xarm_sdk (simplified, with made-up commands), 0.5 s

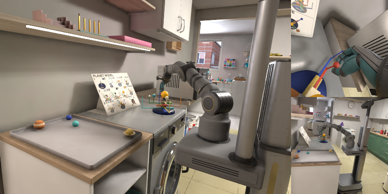R 518 -462 128, 1 1 -100, 59 -81 0, 24, tips 12 21 104, 18 58 106, 3 58 106. Base. Camera -18 820 348, 46 -87 -18, -88 -48 5
arm.set_servo_cartesian([517.7, -461.8, 128.1, -179.8, -0.7, 35.8])
arm.set_gripper_position(256)
arm.move_thumb(12.5, 20.9, 104.4)
arm.move_index(17.7, 57.6, 105.6)
arm.move_middle(3.1, 58.0, 105.7)
base.move(0.0, 0.0, 0.0)

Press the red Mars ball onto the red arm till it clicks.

arm.set_servo_cartesian([518.6, -461.7, 139.7, -179.8, -0.7, 35.8])
arm.set_gripper_position(56)
arm.move_thumb(12.6, 30.0, 104.4)
arm.move_index(17.7, 47.2, 105.6)
arm.move_middle(3.1, 47.6, 105.8)
base.move(0.0, 0.1, 0.0)
